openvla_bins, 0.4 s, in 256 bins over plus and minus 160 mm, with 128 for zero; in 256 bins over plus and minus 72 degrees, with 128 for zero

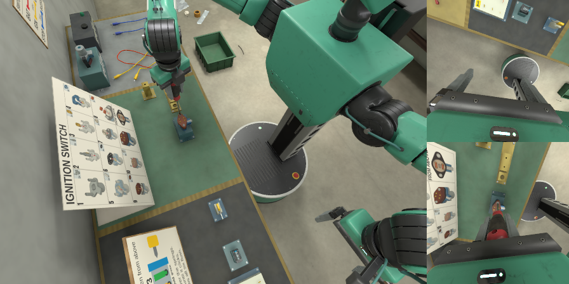R -126 -165 694, -3 44 90, 72 -61 32, 32. L 281 226 467, -3 44 90, -49 -79 37, 110. Base. Camera 765, 3 -44 -90

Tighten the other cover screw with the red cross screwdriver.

128 127 125 128 128 129 17 128 128 128 128 128 128 255 128 128 128
